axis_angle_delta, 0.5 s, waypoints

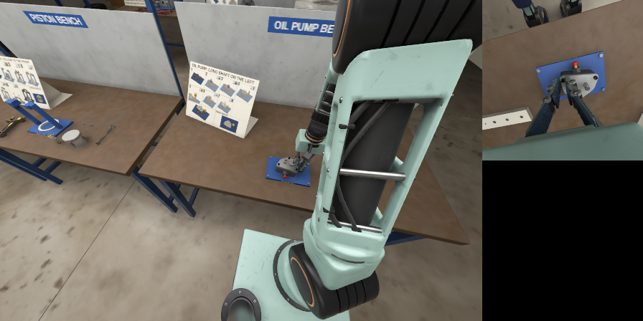R 414 -6 97, 0 0 -100, -2 100 0, 14. Base. Camera -9 151 671, 56 13 -82, 22 -98 0

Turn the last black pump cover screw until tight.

position: -0.1 0.0 0.1; rotation: 0.00 0.00 1.00 67.3
base: 0.0 0.0 0.0
